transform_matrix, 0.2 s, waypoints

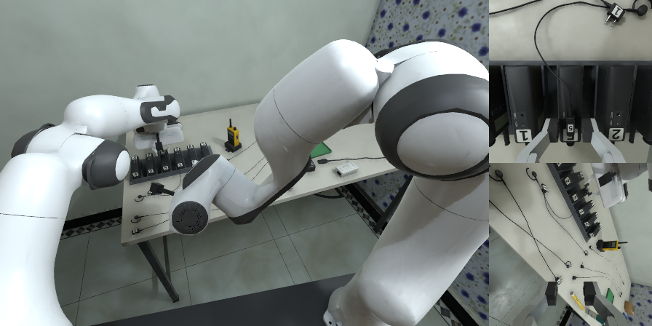R 410 63 194, 78 8 -62, 60 -40 70, 30. L 763 195 80, -26 -2 -97, -14 99 2, 26. Camera -83 -15 760, 72 -13 -68, -18 -98 0
right matrix: 0.194 0.599 0.777 0.410 0.915 -0.396 0.077 0.063 0.354 0.696 -0.625 0.194; gripper: 0.030
left matrix: -0.955 -0.140 -0.260 0.763 -0.140 0.990 -0.020 0.195 0.260 0.018 -0.965 0.080; gripper: 0.026

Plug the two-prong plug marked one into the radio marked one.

right matrix: 0.191 0.593 0.782 0.410 0.916 -0.395 0.075 0.061 0.354 0.702 -0.618 0.194; gripper: 0.026
left matrix: -0.960 -0.123 -0.252 0.763 -0.123 0.992 -0.017 0.195 0.252 0.015 -0.968 0.081; gripper: 0.030
